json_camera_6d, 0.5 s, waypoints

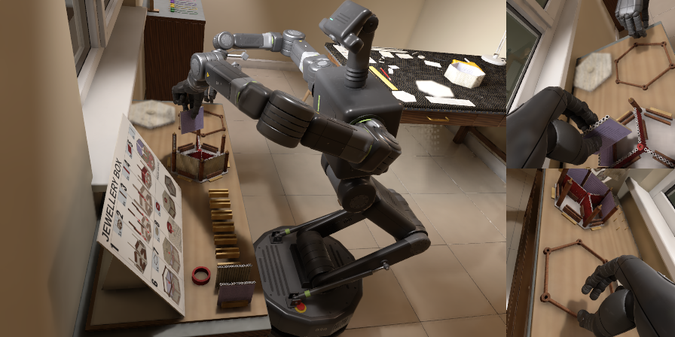R -165 -282 1463, -14 78 61, -34 54 -77, 21, tips 15 29 124, 24 65 125, 6 65 125, -10 41 66, -21 39 60. L -188 -169 1122, -13 79 60, 57 55 -61, 3, tips 15 -37 124, 24 -55 125, 6 -55 126, -10 -42 58, -22 -41 53. Base. Camera 775, 14 -78 -61
{"right": {"position": [-0.165, -0.282, 1.463], "rotation": [0.929, 0.318, -0.192, -0.343, 0.537, -0.771], "gripper": 0.021, "thumb": [0.015, 0.029, 0.124], "index": [0.024, 0.065, 0.125], "middle": [0.006, 0.065, 0.125], "ring": [-0.010, 0.041, 0.066], "little": [-0.021, 0.039, 0.060]}, "left": {"position": [-0.188, -0.169, 1.122], "rotation": [0.810, -0.265, 0.523, 0.572, 0.554, -0.605], "gripper": 0.003, "thumb": [0.015, -0.037, 0.124], "index": [0.024, -0.055, 0.125], "middle": [0.006, -0.055, 0.126], "ring": [-0.010, -0.042, 0.058], "little": [-0.022, -0.041, 0.053]}, "base": [0.000, 0.000, 0.000]}

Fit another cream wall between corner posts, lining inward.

{"right": {"position": [-0.164, -0.282, 1.463], "rotation": [0.928, 0.318, -0.192, -0.343, 0.536, -0.771], "gripper": 0.021, "thumb": [0.015, 0.028, 0.124], "index": [0.024, 0.065, 0.125], "middle": [0.006, 0.065, 0.125], "ring": [-0.010, 0.041, 0.065], "little": [-0.021, 0.039, 0.060]}, "left": {"position": [-0.222, -0.188, 1.208], "rotation": [0.801, -0.270, 0.535, 0.583, 0.556, -0.592], "gripper": 0.000, "thumb": [0.015, -0.043, 0.122], "index": [0.023, -0.053, 0.125], "middle": [0.006, -0.052, 0.124], "ring": [-0.010, -0.042, 0.058], "little": [-0.021, -0.040, 0.054]}, "base": [0.000, -0.001, 0.000]}
